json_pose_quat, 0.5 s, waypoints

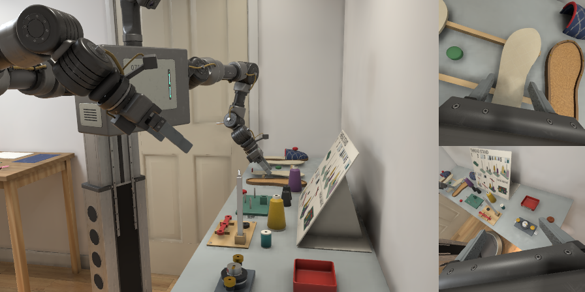R 556 -324 345, 22 71 -67, 94 -34 -5, 110. L 183 633 28, 52 30 -80, 51 -86 1, 72. Base. Camera 1089 -825 464, -62 76 -18, 78 63 -3
{"right": {"position": [0.556, -0.324, 0.345], "rotation": [0.251, -0.754, -0.517, -0.319], "gripper": 0.110}, "left": {"position": [0.183, 0.633, 0.028], "rotation": [0.081, -0.914, -0.254, -0.307], "gripper": 0.072}, "base": [0.000, 0.000, 0.000]}

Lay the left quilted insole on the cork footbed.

{"left": {"position": [0.183, 0.633, 0.027], "rotation": [0.082, -0.914, -0.254, -0.307], "gripper": 0.040}}
